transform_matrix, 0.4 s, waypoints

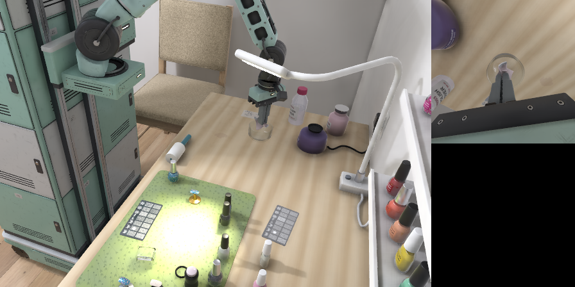R 692 34 67, -1 0 -100, -60 -80 0, 2. Camera 837 -954 674, -24 77 -59, 94 33 5
matrix: 0.798 -0.603 -0.005 0.692 -0.603 -0.798 0.001 0.034 -0.005 0.002 -1.000 0.067; gripper: 0.002

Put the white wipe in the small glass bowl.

matrix: 0.800 -0.600 -0.001 0.691 -0.600 -0.800 0.002 0.034 -0.002 -0.001 -1.000 0.024; gripper: 0.016
